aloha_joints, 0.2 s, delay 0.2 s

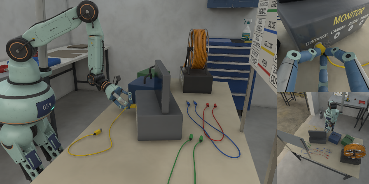R joints -24 51 127 44 -71 118, 513 70 51, 86 -32 -40, -47 -78 -42, 9, tips 0 -13 144, 10 8 147, -10 7 147. Torso joints 297. Base. Camera 842 -911 493, -26 90 -34, 96 27 0
[-0.424, 0.892, 2.218, 0.768, -1.245, 2.057, 0.07, 0.000, -0.013, 0.144, 0.010, 0.008, 0.147, -0.010, 0.007, 0.147, 0.297, 0.000, 0.000, 0.000]

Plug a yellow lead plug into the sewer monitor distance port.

[-0.424, 0.895, 2.233, 0.758, -1.263, 2.073, 0.11, 0.000, -0.019, 0.147, 0.015, 0.009, 0.146, -0.015, 0.009, 0.147, 0.297, 0.000, 0.000, 0.000]
